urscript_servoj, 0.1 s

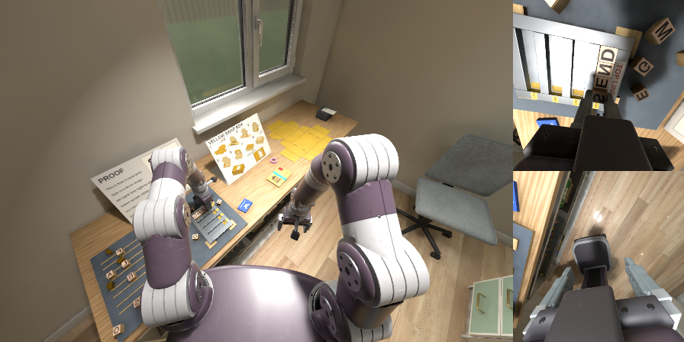R joints -15 17 25 124 0 14 15, 330 -117 179, 0 0 -100, 0 -100 0, 94. L joints 16 49 26 81 0 24 124, 469 303 61, -1 -1 -100, 64 77 -1, 24. Torso joints 765. Base. Camera 22 7 859, 67 5 -74, 8 -100 0
servoj([-0.2601, 0.2896, 0.4339, 2.1669, -0.0014, 0.2516, 0.2615]) # right
rq_move(0) # right
servoj([0.2730, 0.8626, 0.4472, 1.4153, 0.0072, 0.4239, 2.1633]) # left
rq_move(190) # left
set_torso([0.765])
set_base([0.000, 0.000, 0.0000])

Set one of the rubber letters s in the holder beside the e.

servoj([0.2772, 0.8770, 0.4512, 1.4079, 0.0074, 0.4122, 2.1590]) # left
rq_move(223) # left
set_base([0.000, 0.000, -0.0001])
